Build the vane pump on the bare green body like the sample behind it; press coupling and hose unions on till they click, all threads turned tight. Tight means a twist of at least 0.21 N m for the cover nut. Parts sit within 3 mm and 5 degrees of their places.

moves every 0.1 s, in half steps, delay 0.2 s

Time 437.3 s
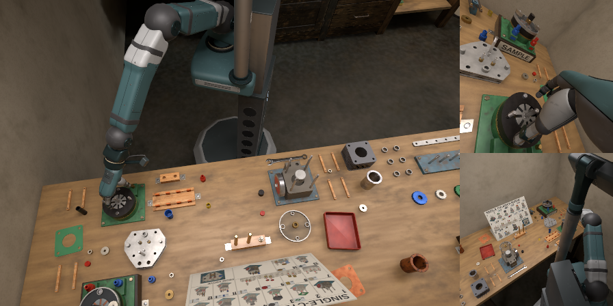C561 R403727338494600498454495411051t515501626i515590626m506543575e453623427

R566518518502470521500t500511500i500488500
R566518518502470521500t500511500i500488500
R566518518502470521500t500511500i500487500
R566516518502470521500t500509500i500494500
R565518520500472520500t500510500i500494500
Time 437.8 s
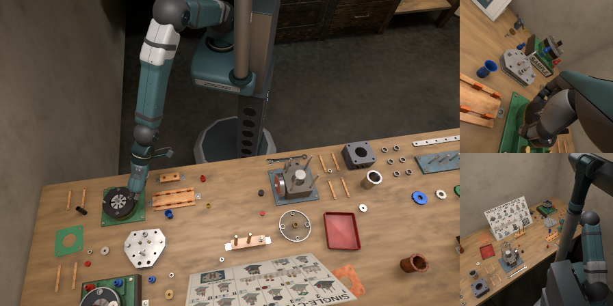C561 R421732343473596494485490402028t515515625i515571626m506543574e461616427

R564518519500472520500t500510500
R556514516501476518500t500502499i500494499
R543510512500480515500t500501500i500499500
R525508507499488508500t500503499i500496499
R510504502t501512498i501491497m500500498
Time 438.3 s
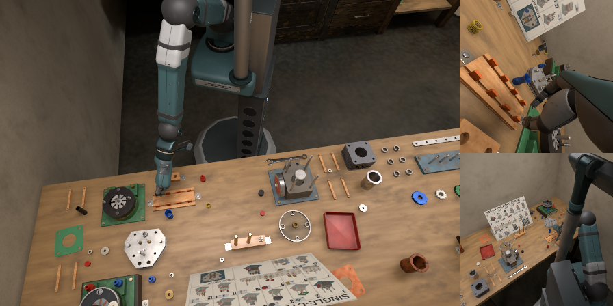C561 R436735348459590486511490401012t515526624i515562625m506543574e467614426

Rt500504500i500501500m500501500
Rt500504499i500497499m500500499
R502500501t500497501i499506501m500500501
R503516499t500498501
R504538500
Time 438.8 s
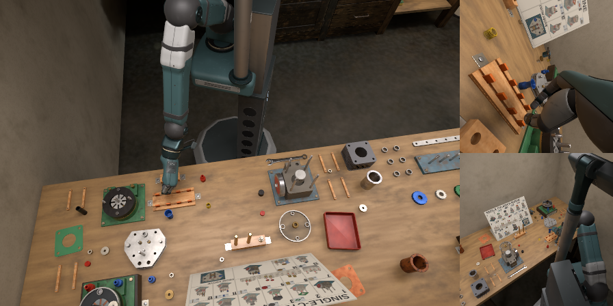C561 R438736348457589484515490402004t515533623i516559624m506544574e468614426

R503546499i500502501
R503540499
R500524500
hold
R500502500
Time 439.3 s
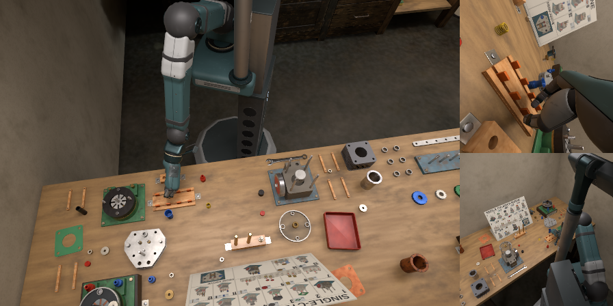C561 R439745348457589484515490402008t515530624i516563625m506543574e467621421

hold
Rt500503500i500497500
Rt500506500i500495500
Ri500494500
Rt500505500i501494500
Rt500505500i501494500
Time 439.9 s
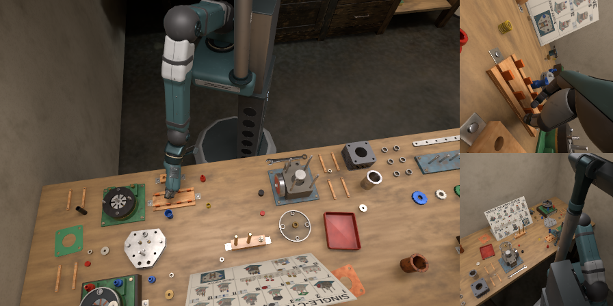C561 R439746348457589484515490402005t515533625i516561626m506543574e466621421

Rt500505500i501494500
Rt500503500
Rt501504498i501494498m500500499
Rt501509496i502490496m500500497
Rt501514494i502487494
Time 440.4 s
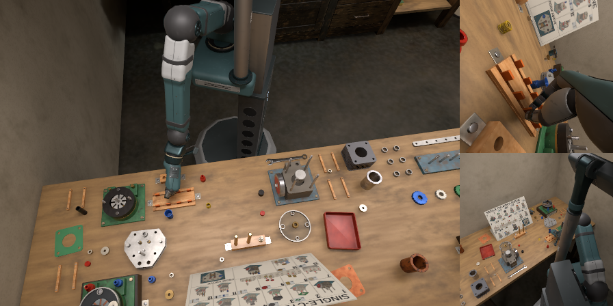C561 R439746348457589484515490402000t515538625i516554626m506543574e467621421

Rt501514495m500500497
R497484507i502487495m500500497
R493464516501500503500m500500497
R483448534499500506500m500500497
R472440549499502508500
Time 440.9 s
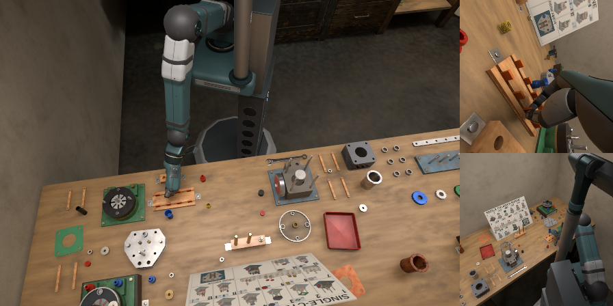C561 R439745348457589484515490402000t515539624i516553625m506544570e467620422

R466438557500502511500m500500497
R465436559500502511500
R464436561500504511500t502513496m500500497
R464438561500504511500
R464438561501504512500
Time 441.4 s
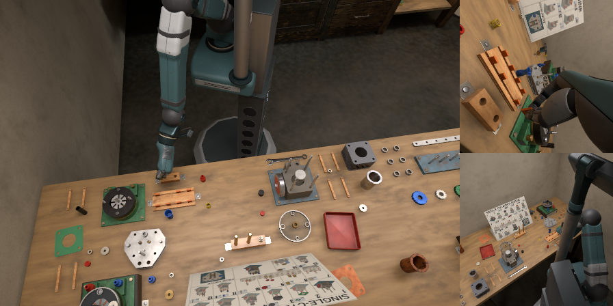C561 R431727362449585484514490402000t515539624i517553626m506544566e466603436

R465440559501504512500m500501498
R469450550500504509500
R474462539501504507500
R483478523
hold
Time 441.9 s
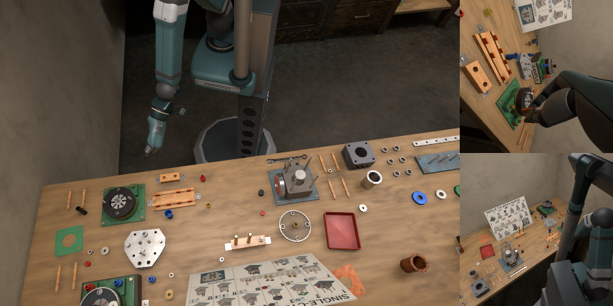C561 R423713376442580485512491401000t515539624i517553626m506544563e468594448

hold
hold
hold
hold
B501500501
B505500504
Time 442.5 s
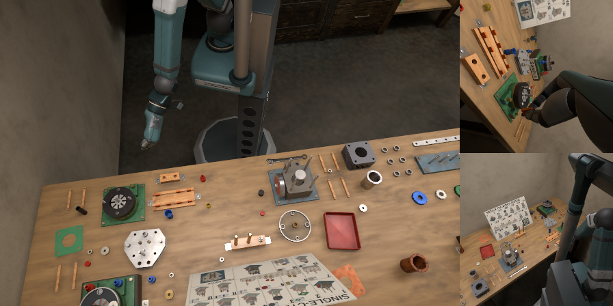C561 R421710379440579487511492401000t515539624i517553626m506545563e468592451

Rt503513496 B513500511
B521500518
R497500501 B529501525
R500500500 B537501530
B544501536
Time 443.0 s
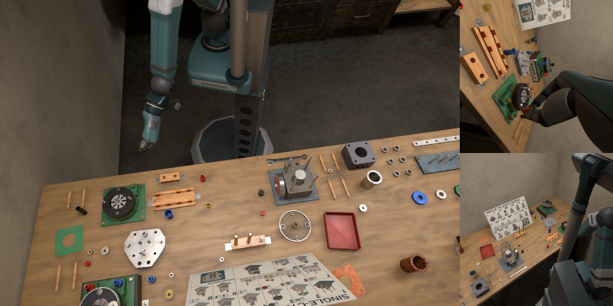C561 R419710377441579484515492402000t516539624i517553626m506545563e464592451

B550502541
B556502548
R501500498 B561503551
B565503555
R500500500 B568504557
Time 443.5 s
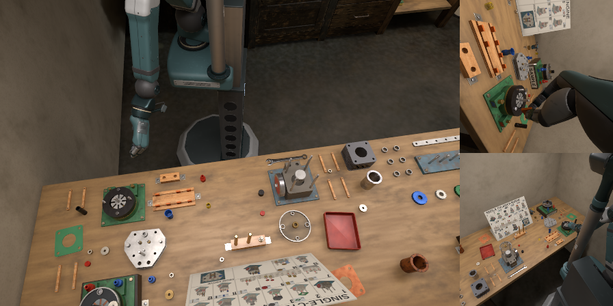C561 R411710369444579474532492406000t516539624i517553626m506545563e441592450

B570504559
B571504560
B572504560
B571504559
B570504558
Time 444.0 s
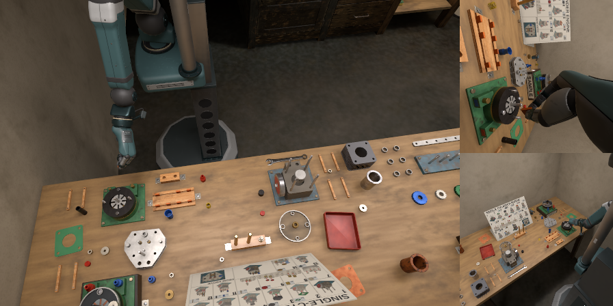C561 R403710358451579464550492414000t516539624i517553626m506545563e419592444

B568504557
B565504554
B560503550
B555503546
B549502541
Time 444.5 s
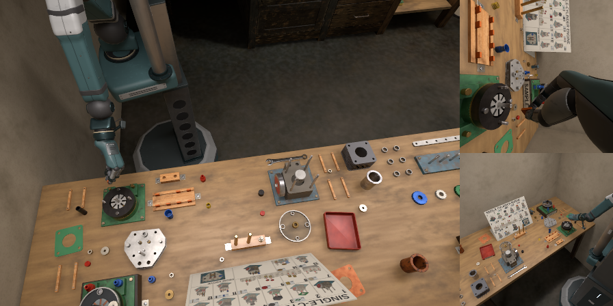C561 R397710344461579453569492428000t516539624i517553626m506545563e390592430

B543502536
B536502529
Rt503513495 B529501523
R500500500 B521501515
B512501510
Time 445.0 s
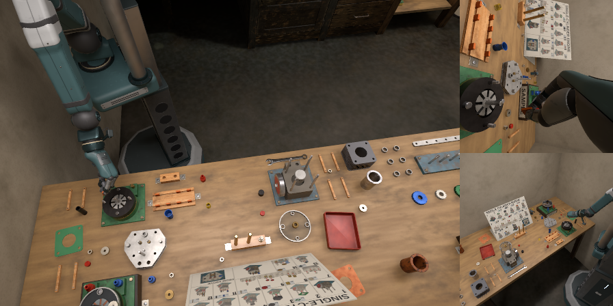C561 R395710336467579449577492437000t516539624i517553626m506545563e379592421

hold
R501498503
hold
hold
hold
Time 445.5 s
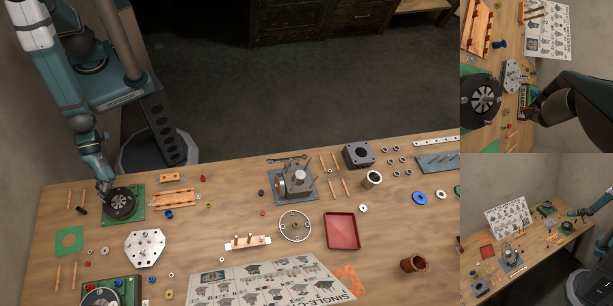C561 R394710334467579448578492438000t516539624i517553626m506545563e375592418

hold
hold
hold
R500504500 B500500500
R500524500
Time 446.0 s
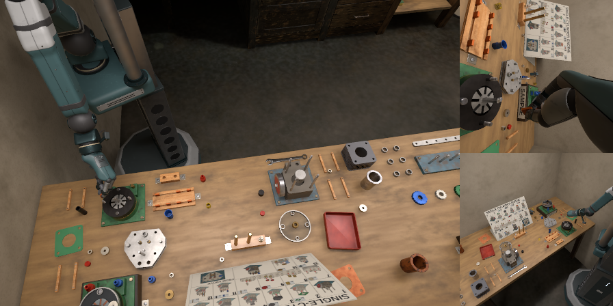C561 R394710334468579448579492439000t516539624i517553626m506545563e375592418

R503548499501502498500
R503568497500502496500
R505576498500502496500
R503568499
R502548501
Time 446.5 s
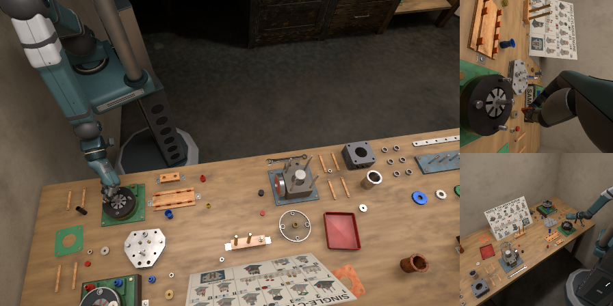C561 R395722334468580449578491438000t516539624i517553626m506545563e377597411

R501526503
hold
hold
hold
R500502500501502498500
R498508499502504496500
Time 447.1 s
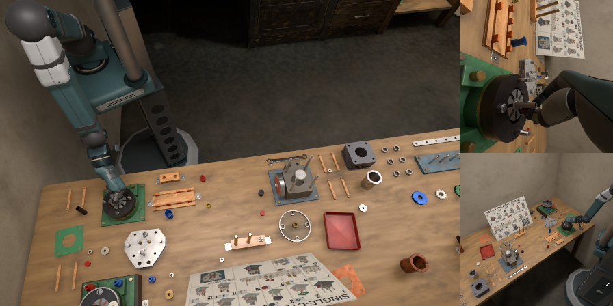C561 R395730333469580449578490438000t516539624i517553626m506545563e379605403

R498512499
R500512500
hold
R500502500
hold
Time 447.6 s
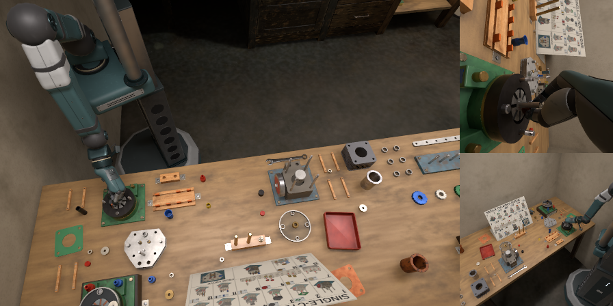C561 R395733333469581450576489436000t516539624i517553626m506545563e380607401

hold
R499504502t504512496i501488495
R499506502t504510497i501490496
R497506497t503508497i500492497
Rt503507498i501493498
Rt502507498i501494498m500500501
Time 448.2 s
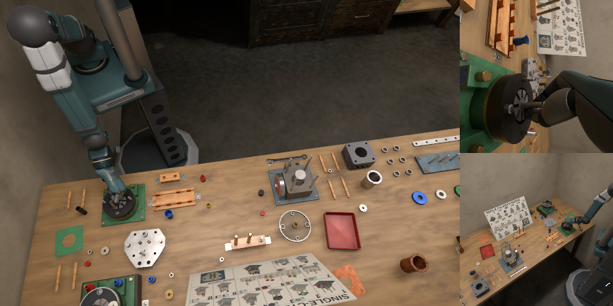C561 R395734333469581450576489436000t516539624i517553626m506545563e380608401

Rt502506498i501494498
Rm500500502
R499502502t501504499i500496499m500500501
Rt500502500i500499500m500500499
Rt500499500i500501500m500500499
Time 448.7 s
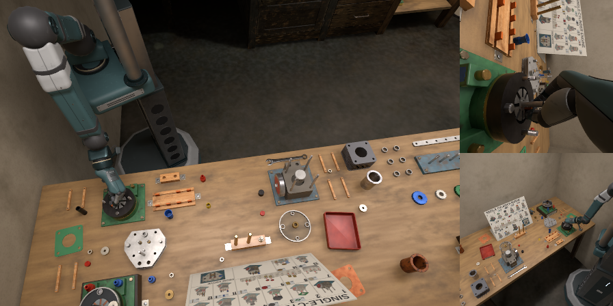C561 R394734333469581450576489436000t516538624i516554626m506545564e380608400

R500500500t501496500i500503500
Rt501494500i500504499
Rt501493500i500507499m500501503
Rt500494500i499505500m500500505
Rt500495500i499503500m500499504
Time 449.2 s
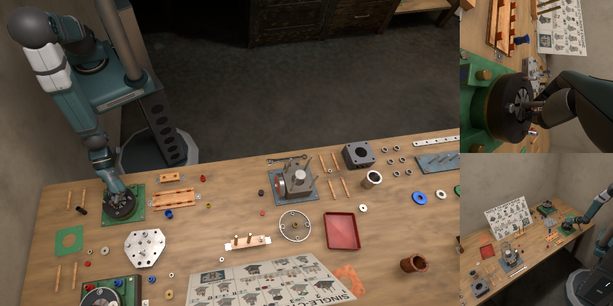C561 R394734333469581450576489436001t515535624i516557625m506545563e380608400

R500496500t500498500i499500500m500499506
R500468500t500502500m500499505
R502436501501502498500t500500501i500502500m500500505
R513420506504504491500
R529424508507508484500t500499500m500500502
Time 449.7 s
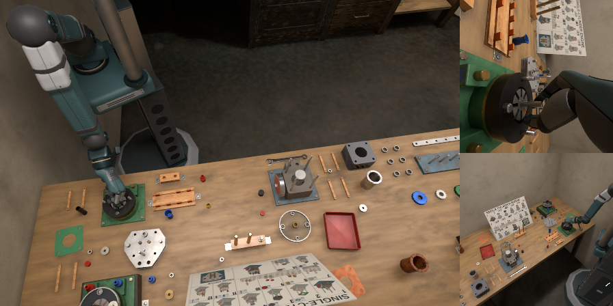C561 R395732333469581450576490436007t515530624i515561625m506544571e379606402

R543452510511512476500
R551482514513514471500
R557496514514516469500
R559498515515516467500
R558498517516516470500
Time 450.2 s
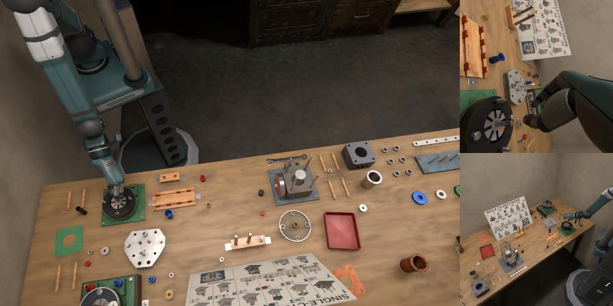C561 R405717336482590460567481428008t515530624i516563625m506543574e380595414

R557500519516516470500
R560500518516516470500
R560500518517516471500
R558498517517518471500
R558500517517518471500
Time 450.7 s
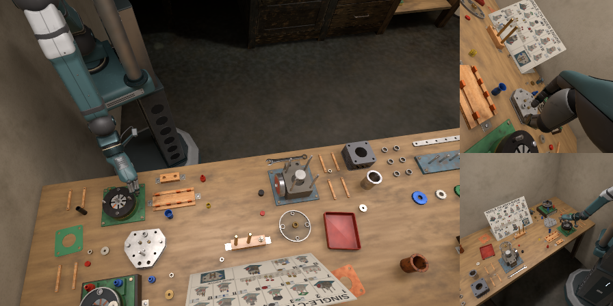C561 R419717341501596473550476417009t515530624i516563625m506543574e383596415

R558500517519518471500
R560500518519518471500
R559502520519518471500
R558510517518518473500
R550542516517516477500
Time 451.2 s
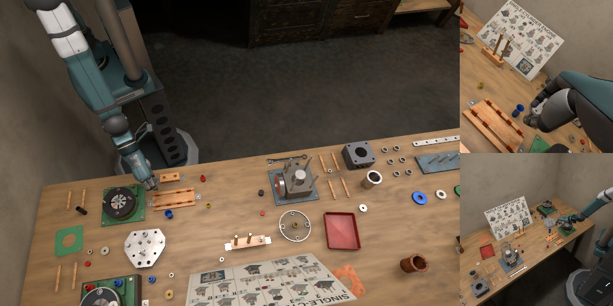C561 R435717345524596488530481406009t515530624i516563625m506543574e389597416

R538578513514512484500
R524600506509506491500
R508602501
R501588503
R499566502
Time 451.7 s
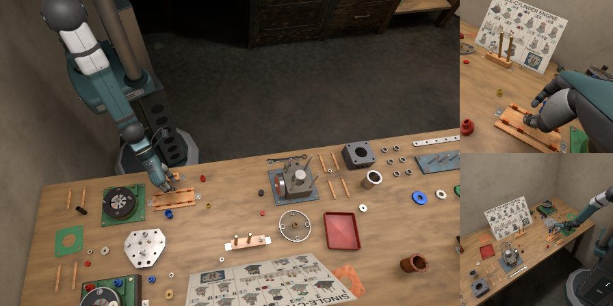C561 R447732349540592497515490402009t515530624i516563625m506543574e398607409

R499536502
hold
hold
hold
Rt500505500i500495500
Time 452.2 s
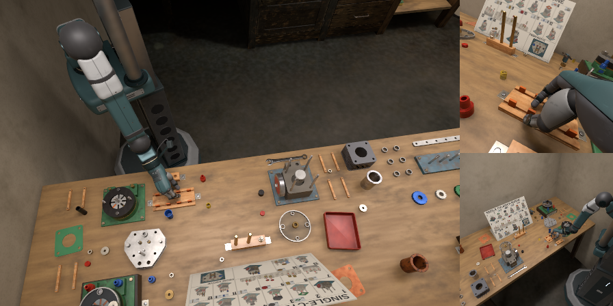C561 R448746349540592497515490402009t515530624i516563625m506543574e403619402

hold
Rt500505500i501495500
Rt500505500i501495500
Rt500504500i501495500
Rt499505500i500495500
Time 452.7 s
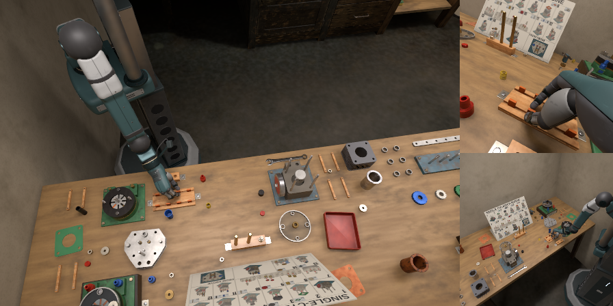C561 R447746349540592497515490402001t515535624i516558626m506543574e403619402

Rt499505500i500494500
Rt500504498i500495498
Rt501509496i502491496m500500497
Rt502514494i503488494
R498496499i502491495m500500497
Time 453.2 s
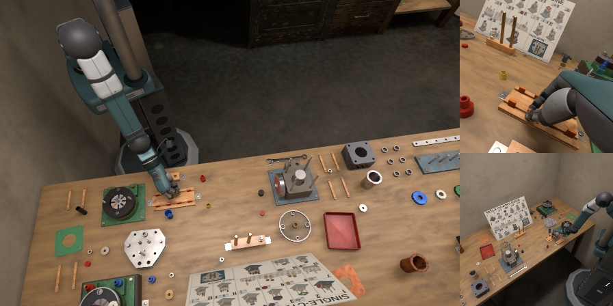C561 R447746349540592497515490402000t515537625i516552626m506544574e403619402

R498474495500502500500i501490495m500500497
R498450486501504498500m500500497
R491446457502510496500t501512496m500500497
R484456427503518493500
R481462410504520491500t502511496i502488495m500500497
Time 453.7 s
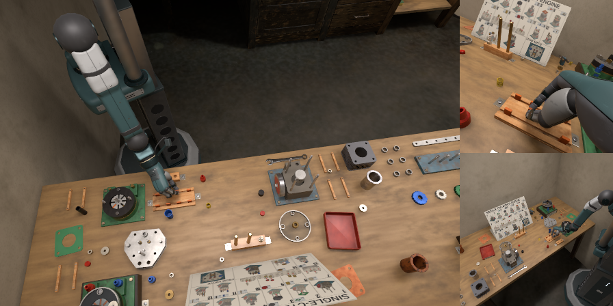C561 R447739347541591497513491401000t515539624i516554625m506544569e401615404

R479464408502520490500
R479462408501520492500
R478462407501518492500m500500497
R477460409501518492500
R478460412502518490500
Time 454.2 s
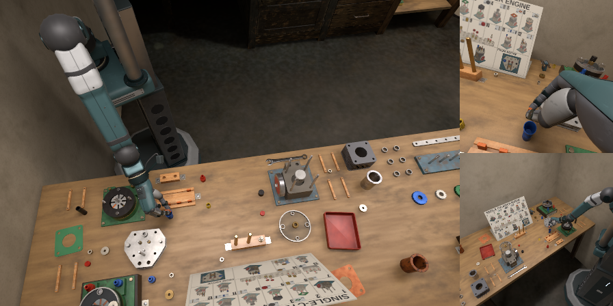C561 R442728321547588491492493401000t515539624i516554625m506544565e393614400

R479456410502518490500m500501499
R480456412502516490500
R478456412501516492500
R480458417501514492500
R482464431501512492500
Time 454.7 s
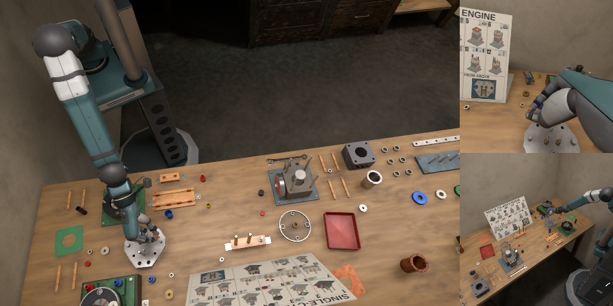C561 R438717297553584485476497403000t515539624i516554625m507545563e389618396

R487476450501510494500
R490486474
hold
R498498499
hold
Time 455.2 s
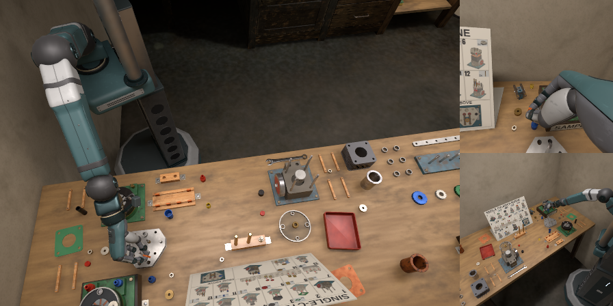C561 R435711285555582482470499405000t515539624i516554625m507545563e388621393

hold
B497500497
B491500491
B484500484
B477500478
R500500500 B470501472
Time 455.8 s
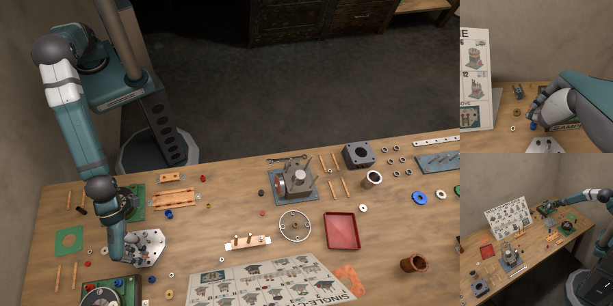C561 R434711285555582481468499405000t515539624i516554625m507545563e389621394

R497500501 B464501466
B459501461
B454502456
B448502449
B443503445
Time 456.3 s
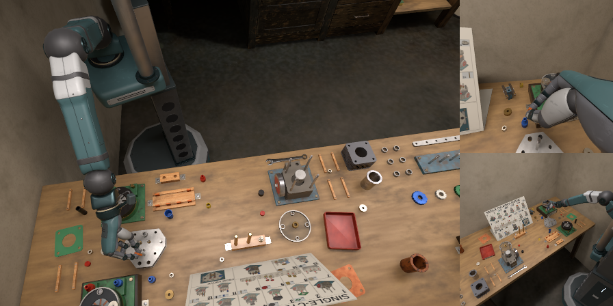C561 R428711288552582475458499409000t515539624i516554625m507545563e394621400

R502498501 B440503442
B436504439
B432504436
B430504433
R500500500 B429505432
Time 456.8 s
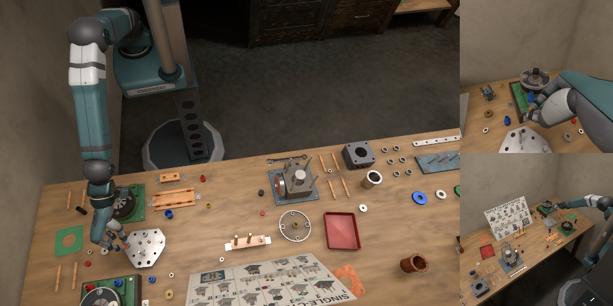C561 R415711294545582464438499422000t515539624i516554625m507545563e411621413

B427505429
B426505430
B426505430
B427505430
B427505431
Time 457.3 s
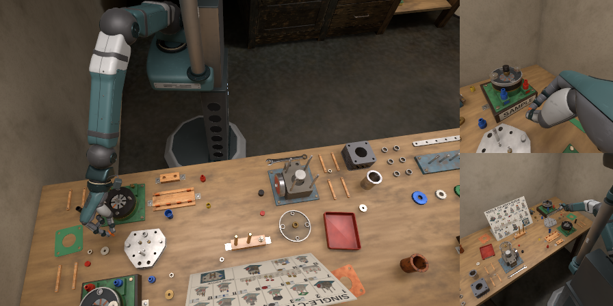C561 R404711305534582453420499440000t515539624i516554625m507545563e430621421

B429505433
B432505436
B435504439
B438504442
B442504445
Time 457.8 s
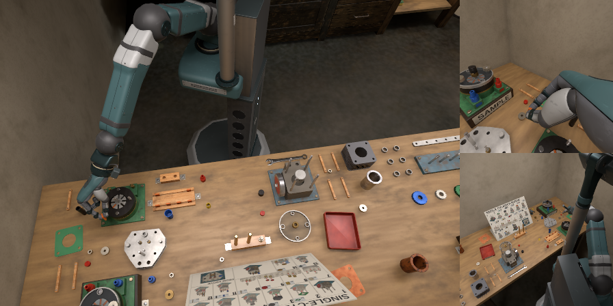C561 R397711317522582447408499460000t515539624i516554625m507545563e447621423

R500500500 B447503450
B452503456
B458503460
B463502466
R500500500 B469502474
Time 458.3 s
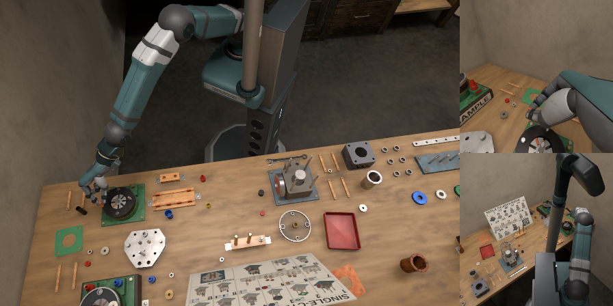C561 R394711328511582443402499480000t515539624i516554625m507545563e464621422

B475501480
B482501486
R500500500 B489501492
hold
hold
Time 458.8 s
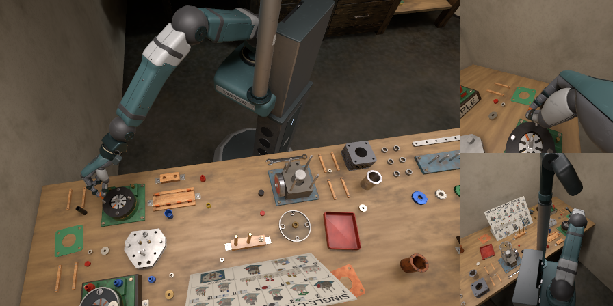C561 R393711334505582442400499490000t515539624i516554625m507545563e472621420

hold
hold
hold
hold
hold
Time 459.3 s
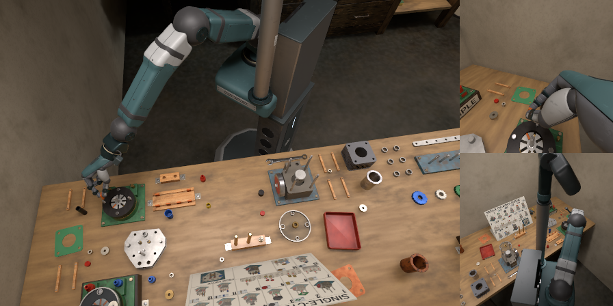C561 R393711334505582442400499490000t515539624i516554625m507545563e473621420

hold
hold
R507524499503498499500
R514552498504496500500
R519570495506494501500
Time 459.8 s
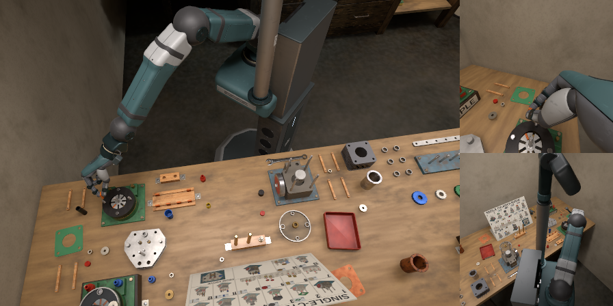C561 R393711334505582442400499491000t515539624i516554625m507545563e473621420

R522574494507494499500
R515564496505496498500
R507550499
R502526501
hold
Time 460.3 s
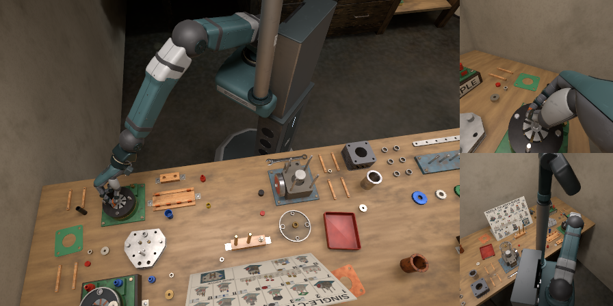C561 R397728333508584447401501486000t515539624i516554625m507545563e471630416

R500500500
hold
hold
R500504500
R500510500
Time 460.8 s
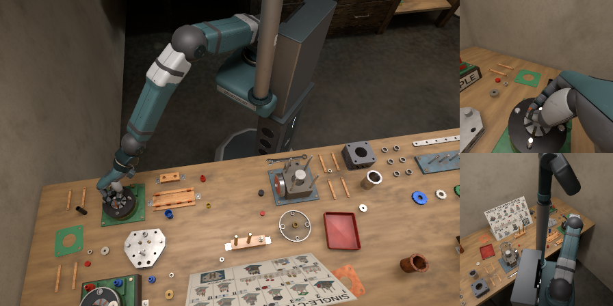C561 R397731333508584447401501486000t515539624i516554625m507545563e470632415

R500514500
R500512500
R500506500
hold
hold
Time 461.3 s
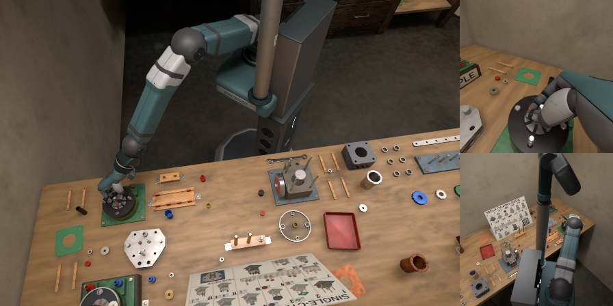C561 R397734333508584447401501486000t515539624i516554625m507545563e470634415

R501504498t503509497i502490496
R500508496t502507498i501492497
R502506496t502506499i501493498
Rt501504499i501495499
Rt500501499i500498499
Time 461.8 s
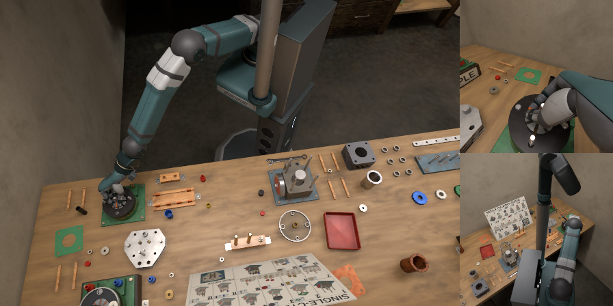C561 R397735333508584447401501486000t516539624i516554625m507545563e469635414

Rt500499500i500501500
Rt500497500i500503500
Rt500496500i500504500
hold
hold
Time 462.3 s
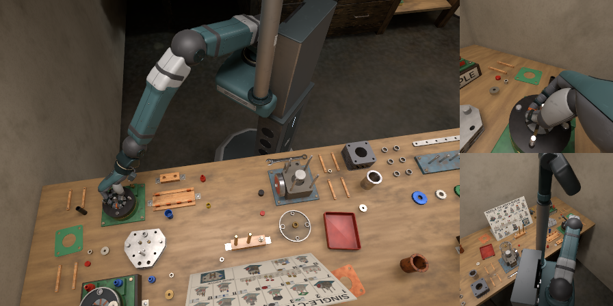C561 R397734332508584447401501486000t516538624i516556626m507545563e469635414

Rt499497500i499503500
R500498500
R500472500
R503444499501498503500t499496500i499505500m500500502
R511436500505490509500t500497500m500501504
